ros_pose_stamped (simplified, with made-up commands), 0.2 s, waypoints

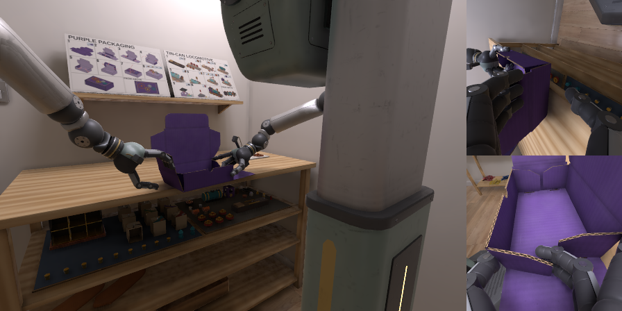R 491 -94 831, -3 89 -45, 100 5 2, 45, tips 0 -67 141, 23 101 131, 0 -4 137, -23 -3 137. L 421 184 868, 5 -80 -60, -4 60 -80, 58, tips 0 39 145, 23 -37 147, 0 -37 147, -23 -37 147. Base. Camera -278 398 1059, 80 -57 -18, -58 -82 1
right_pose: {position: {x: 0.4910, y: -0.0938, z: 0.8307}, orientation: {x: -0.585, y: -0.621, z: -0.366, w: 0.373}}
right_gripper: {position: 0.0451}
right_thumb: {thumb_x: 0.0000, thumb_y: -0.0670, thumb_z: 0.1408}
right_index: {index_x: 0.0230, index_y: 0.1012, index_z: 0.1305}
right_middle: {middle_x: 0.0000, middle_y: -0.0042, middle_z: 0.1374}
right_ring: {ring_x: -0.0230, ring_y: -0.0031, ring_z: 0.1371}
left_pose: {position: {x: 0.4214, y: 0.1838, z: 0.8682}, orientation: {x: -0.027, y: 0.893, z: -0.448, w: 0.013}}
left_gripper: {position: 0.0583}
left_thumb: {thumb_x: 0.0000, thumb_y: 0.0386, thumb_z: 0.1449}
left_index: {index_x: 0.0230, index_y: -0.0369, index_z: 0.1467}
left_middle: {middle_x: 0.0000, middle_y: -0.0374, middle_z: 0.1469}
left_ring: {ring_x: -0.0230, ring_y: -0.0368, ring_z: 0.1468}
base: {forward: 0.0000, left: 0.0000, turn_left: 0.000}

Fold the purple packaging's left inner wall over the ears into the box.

right_pose: {position: {x: 0.4895, y: -0.0916, z: 0.8186}, orientation: {x: -0.586, y: -0.619, z: -0.359, w: 0.381}}
right_gripper: {position: 0.0300}
right_thumb: {thumb_x: 0.0000, thumb_y: -0.0481, thumb_z: 0.1434}
right_index: {index_x: 0.0230, index_y: 0.0952, index_z: 0.1356}
right_middle: {middle_x: 0.0000, middle_y: -0.0037, middle_z: 0.1377}
right_ring: {ring_x: -0.0230, ring_y: -0.0078, ring_z: 0.1377}
left_pose: {position: {x: 0.4415, y: 0.1743, z: 0.8678}, orientation: {x: -0.029, y: 0.896, z: -0.444, w: 0.014}}
left_gripper: {position: 0.0460}
left_thumb: {thumb_x: 0.0000, thumb_y: 0.0300, thumb_z: 0.1449}
left_index: {index_x: 0.0230, index_y: -0.0297, index_z: 0.1467}
left_middle: {middle_x: 0.0000, middle_y: -0.0302, middle_z: 0.1470}
left_ring: {ring_x: -0.0230, ring_y: -0.0293, ring_z: 0.1468}
base: {forward: -0.0002, left: -0.0004, turn_left: 0.000}
